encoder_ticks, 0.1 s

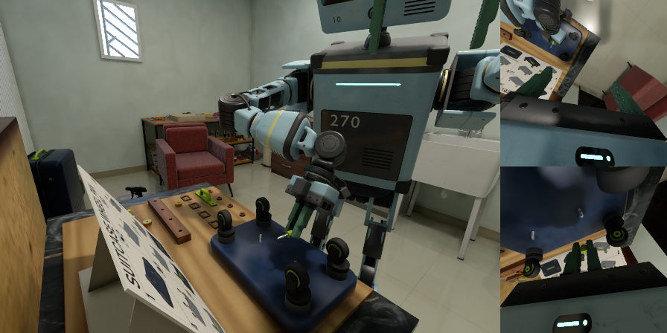R joints 95 16 -100 105 -138 90 -58, 492 -43 141, 53 -14 -83, 43 90 12, 12. L joints 130 22 -76 79 107 -115 63, 485 117 513, 0 0 -100, 0 100 0, 110. Torso joints 468. Base. Camera 927 125 439, -79 -53 -31, -56 83 3
3129,2232,906,3241,473,3073,1384,12,3531,2297,1182,2943,3268,742,2767,110,468,0,0,2048

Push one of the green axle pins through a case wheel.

3123,2111,874,3125,479,3072,1318,0,3531,2297,1182,2943,3268,743,2767,110,468,0,0,2048
